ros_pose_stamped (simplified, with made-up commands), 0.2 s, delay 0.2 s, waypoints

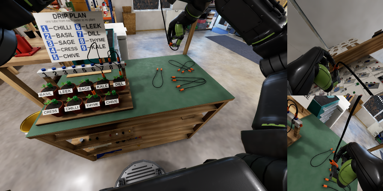R 535 -250 315, 0 0 -100, 100 7 0, 2, tips 18 33 107, 20 55 109, 6 45 62, -10 43 56, -22 42 51. L 610 -103 672, 96 -27 0, 0 0 -100, 2, tips 17 -34 107, 18 -57 108, 7 -45 63, -10 -43 56, -22 -42 51. Base. Camera 100 -19 494, 65 -14 -74, -21 -98 0
right_pose: {position: {x: 0.5352, y: -0.2496, z: 0.3145}, orientation: {x: -0.681, y: -0.733, z: -0.001, w: 0.001}}
right_gripper: {position: 0.0022}
right_thumb: {thumb_x: 0.0180, thumb_y: 0.0327, thumb_z: 0.1074}
right_index: {index_x: 0.0196, index_y: 0.0551, index_z: 0.1087}
right_middle: {middle_x: 0.0063, middle_y: 0.0447, middle_z: 0.0623}
right_ring: {ring_x: -0.0100, ring_y: 0.0429, ring_z: 0.0558}
right_little: {little_x: -0.0218, little_y: 0.0416, little_z: 0.0506}
left_pose: {position: {x: 0.6105, y: -0.1031, z: 0.6721}, orientation: {x: -0.427, y: 0.564, z: -0.563, w: 0.428}}
left_gripper: {position: 0.0017}
left_thumb: {thumb_x: 0.0174, thumb_y: -0.0341, thumb_z: 0.1066}
left_index: {index_x: 0.0185, index_y: -0.0571, index_z: 0.1084}
left_middle: {middle_x: 0.0066, middle_y: -0.0446, middle_z: 0.0631}
left_ring: {ring_x: -0.0104, ring_y: -0.0426, ring_z: 0.0561}
left_little: {little_x: -0.0220, little_y: -0.0422, little_z: 0.0509}
base: {forward: 0.0000, left: 0.0000, turn_left: 0.000}

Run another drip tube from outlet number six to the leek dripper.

right_pose: {position: {x: 0.5371, y: -0.2500, z: 0.3145}, orientation: {x: -0.680, y: -0.733, z: -0.007, w: -0.003}}
right_gripper: {position: 0.0003}
right_thumb: {thumb_x: 0.0184, thumb_y: 0.0383, thumb_z: 0.1037}
right_index: {index_x: 0.0206, index_y: 0.0469, index_z: 0.1044}
right_middle: {middle_x: 0.0063, middle_y: 0.0445, middle_z: 0.0630}
right_ring: {ring_x: -0.0101, ring_y: 0.0431, ring_z: 0.0557}
right_little: {little_x: -0.0213, little_y: 0.0414, little_z: 0.0508}
left_pose: {position: {x: 0.6107, y: -0.1039, z: 0.6722}, orientation: {x: -0.430, y: 0.566, z: -0.563, w: 0.422}}
left_gripper: {position: 0.0005}
left_thumb: {thumb_x: 0.0188, thumb_y: -0.0471, thumb_z: 0.0995}
left_index: {index_x: 0.0213, index_y: -0.0443, index_z: 0.1003}
left_middle: {middle_x: 0.0067, middle_y: -0.0447, middle_z: 0.0631}
left_ring: {ring_x: -0.0106, ring_y: -0.0429, ring_z: 0.0559}
left_little: {little_x: -0.0216, little_y: -0.0420, little_z: 0.0504}
base: {forward: -0.0004, left: -0.0001, turn_left: 0.000}
